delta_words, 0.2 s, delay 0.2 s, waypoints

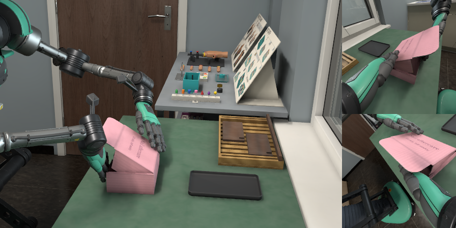R -252 520 1073, -76 51 41, 65 51 56, 30, tips 56 104 74, 27 143 97, 5 154 102, -18 145 97, -40 123 85. L -104 548 1249, -39 86 -33, -64 1 77, 29, tips 55 -104 74, 27 -143 97, 4 -153 102, -18 -145 97, -40 -121 88. Base. Camera 603, 1 34 94, 100 -2 0

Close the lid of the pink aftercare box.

R left 26 up 20 away 5 close 1t500500500i500499501m500500499r500499500l500500500 L right 6 up 8 near 1 tipaway 0 open 1t500499500i500499499m500501501r500500500l499498497 B500500500
